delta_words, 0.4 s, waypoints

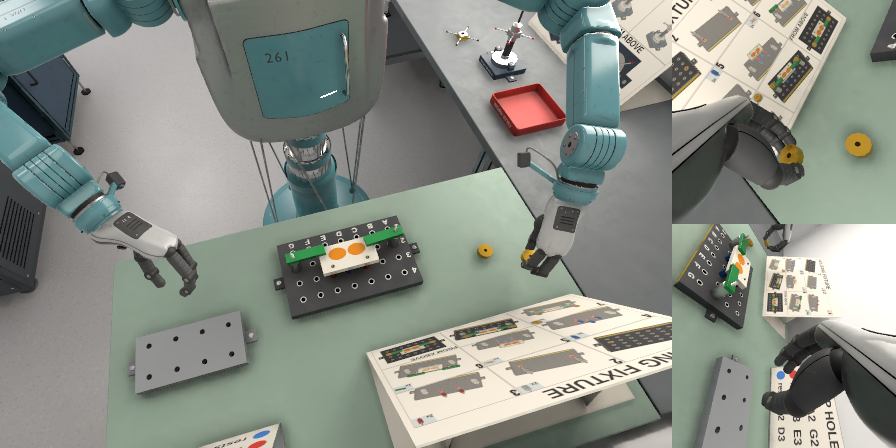R -290 556 221, 5 91 -42, 96 -15 -22, 38, tips 15 21 124, 24 73 126, 6 73 125. L 345 655 302, 0 100 0, 25 0 97, 22, tips 16 -26 124, 24 -63 125, 7 -64 125. Base. Camera 719, -4 86 50, 100 4 0

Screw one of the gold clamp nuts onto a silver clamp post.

R right 0 open 1t500500500i500500500m500500500 L left 89 up 23 tipaway 0 close 16t500485496i499506498m499508497 B500500500
